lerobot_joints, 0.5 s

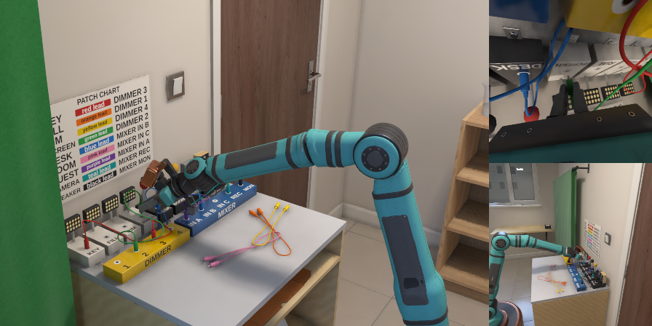R joints -32 15 99 52 19 -61, 789 521 76, 53 63 -56, -76 64 0, 12. Camera -710 1126 949, 76 -50 -41, -54 -84 2
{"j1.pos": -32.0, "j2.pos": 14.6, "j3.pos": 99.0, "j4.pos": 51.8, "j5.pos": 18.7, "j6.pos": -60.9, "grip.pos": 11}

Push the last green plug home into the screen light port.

{"j1.pos": -31.9, "j2.pos": 14.9, "j3.pos": 99.3, "j4.pos": 53.4, "j5.pos": 18.4, "j6.pos": -62.5, "grip.pos": 0}
